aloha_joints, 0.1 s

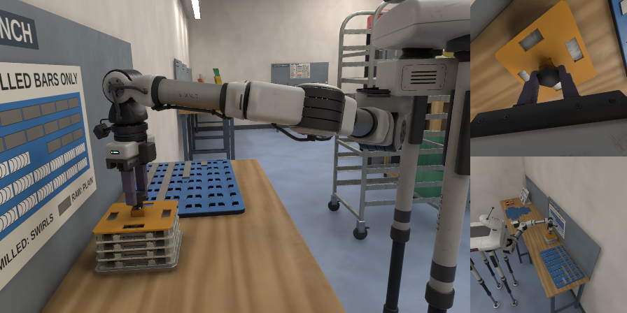R joints -64 104 88 67 78 97 2, 783 306 132, 0 0 -100, -10 -99 0, 33. Torso joints 578. Base. Camera 462 926 377, 17 -95 -24, -99 -17 -3
[-1.117, 1.812, 1.543, 1.175, 1.355, 1.688, 0.026, 0.30, 0.578, 0.000, 0.000, 0.000]

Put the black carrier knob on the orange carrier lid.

[-1.125, 1.796, 1.520, 1.186, 1.379, 1.692, 0.454, 0.23, 0.578, 0.000, 0.000, 0.000]
